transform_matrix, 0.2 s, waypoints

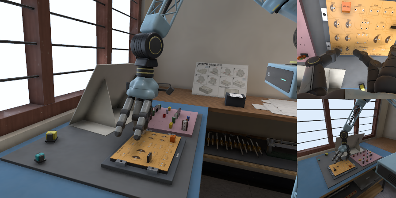R 585 211 72, 0 5 -100, -4 100 5, 37, tips 0 -31 174, 30 125 157, 0 30 178, -30 124 157. Base. Camera 346 827 330, 33 -92 -23, -94 -35 6
matrix: -0.999 -0.039 -0.005 0.585 -0.039 0.998 0.048 0.211 0.003 0.048 -0.999 0.072; gripper: 0.037; thumb: 0.000 -0.031 0.174; index: 0.030 0.125 0.157; middle: 0.000 0.030 0.178; ring: -0.030 0.124 0.157
base: 0.000 0.000 0.000

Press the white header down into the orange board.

matrix: -0.999 -0.043 -0.006 0.586 -0.043 0.996 0.077 0.214 0.002 0.078 -0.997 0.061; gripper: 0.040; thumb: 0.000 -0.033 0.176; index: 0.030 0.124 0.157; middle: 0.000 0.031 0.178; ring: -0.030 0.125 0.157
base: 0.000 0.000 0.001
